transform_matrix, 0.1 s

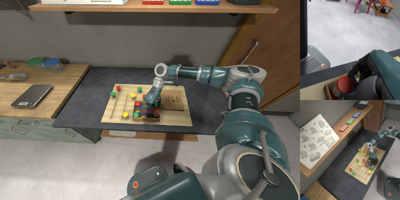R 411 -177 104, -24 -10 -96, -36 93 -1, 17, tips 15 25 125, 16 70 126, 6 43 69, -9 41 61, -21 40 55. Base. Head -21 52. Camera 124 -31 607, 57 -22 -79, -36 -93 0
matrix: -0.902 -0.356 -0.244 0.411 -0.342 0.934 -0.099 -0.177 0.263 -0.006 -0.965 0.104; gripper: 0.017; thumb: 0.015 0.025 0.125; index: 0.016 0.070 0.126; middle: 0.006 0.043 0.069; ring: -0.009 0.041 0.061; little: -0.021 0.040 0.055
base: 0.000 0.000 0.000
head: -0.367 0.906

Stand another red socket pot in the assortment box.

matrix: -0.902 -0.357 -0.244 0.410 -0.342 0.934 -0.100 -0.176 0.263 -0.006 -0.965 0.100; gripper: 0.002; thumb: 0.016 0.029 0.124; index: 0.016 0.066 0.125; ring: -0.010 0.041 0.062
